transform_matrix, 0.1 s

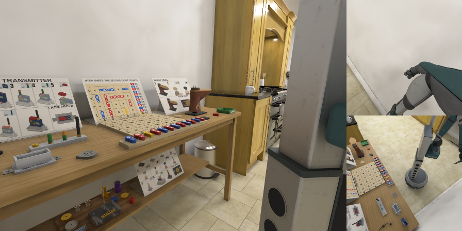R 389 -200 184, 0 1 -100, 83 -56 0, 96, tips 15 -12 123, 21 106 124, 4 106 125. Base. Camera 248 -408 250, -98 7 -21, 7 100 1
matrix: 0.561 0.828 0.004 0.389 0.828 -0.561 0.005 -0.200 0.007 0.000 -1.000 0.184; gripper: 0.096; thumb: 0.015 -0.012 0.123; index: 0.021 0.106 0.124; middle: 0.004 0.106 0.125
base: 0.000 0.000 0.000

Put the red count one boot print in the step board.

matrix: 0.561 0.828 0.004 0.389 0.828 -0.561 0.005 -0.200 0.006 0.000 -1.000 0.184
base: -0.004 0.000 -0.002
